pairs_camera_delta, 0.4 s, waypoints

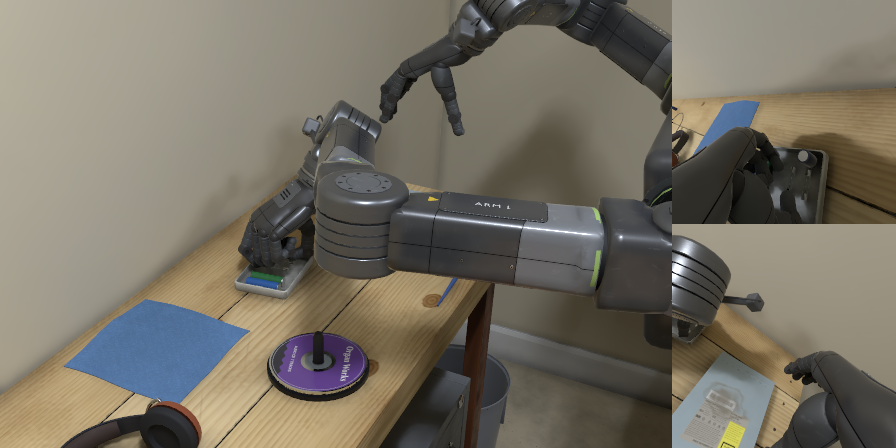R 129 -155 1321, -1 88 47, -89 -22 40, 96, tips 15 -12 123, 21 106 124, 4 106 125, -13 107 122, -28 104 102. L -80 61 1266, 3 88 48, 93 -19 30, 13, tips 17 -27 106, 17 -67 108, 6 -44 74, -10 -41 66, -21 -39 60. Camera 664, 1 -88 -47

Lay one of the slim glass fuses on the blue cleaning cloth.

R: position x=+0 y=+0 z=+0 | L: position x=+0 y=+9 z=+5 grip=-1 thumb thumb_x=+1 thumb_y=+0 thumb_z=+0 index index_x=+0 index_y=+0 index_z=-1 middle middle_x=-1 middle_y=+0 middle_z=+0 ring ring_x=+0 ring_y=+0 ring_z=+0 little little_x=+1 little_y=+0 little_z=+0
